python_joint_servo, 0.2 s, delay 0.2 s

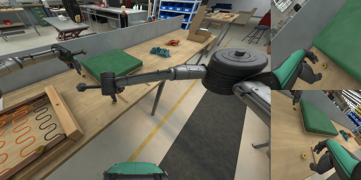R joints 99 9 -100 102 49 -81 94, 466 119 79, 3 -1 -100, 100 9 3, 40, tips 15 19 124, 24 74 125, 6 74 125, -10 40 66, -21 39 59. L joints 100 41 -107 49 73 -49 47, 713 429 68, 1 1 -100, -89 -45 -2, 40, tips 15 -19 125, 24 -74 125, 6 -74 125, -10 -40 66, -21 -39 60. Torso joints 216. Base. Head 0 38. Camera 146 15 467, 69 -1 -73, 0 -100 1
right.servo_j([1.726, 0.162, -1.747, 1.773, 0.853, -1.406, 1.643])
right.gripper.move(0.040)
right.move_thumb(0.015, 0.019, 0.124)
right.move_index(0.024, 0.074, 0.125)
right.move_middle(0.006, 0.074, 0.125)
right.move_ring(-0.010, 0.040, 0.066)
right.move_little(-0.021, 0.039, 0.059)
left.servo_j([1.740, 0.716, -1.874, 0.863, 1.278, -0.850, 0.820])
left.gripper.move(0.040)
left.move_thumb(0.015, -0.019, 0.125)
left.move_index(0.024, -0.074, 0.125)
left.move_middle(0.006, -0.074, 0.125)
left.move_ring(-0.010, -0.040, 0.066)
left.move_little(-0.021, -0.039, 0.060)
torso.move(0.216)
base.move(0.000, 0.000, 0.000)
head.move(0.000, 0.662)

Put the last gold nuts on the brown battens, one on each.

right.servo_j([1.692, 0.102, -1.759, 1.704, 0.825, -1.391, 1.651])
right.move_ring(-0.010, 0.041, 0.065)
right.move_little(-0.021, 0.040, 0.059)
left.servo_j([1.706, 0.673, -1.859, 0.787, 1.306, -0.810, 0.752])
torso.move(0.218)
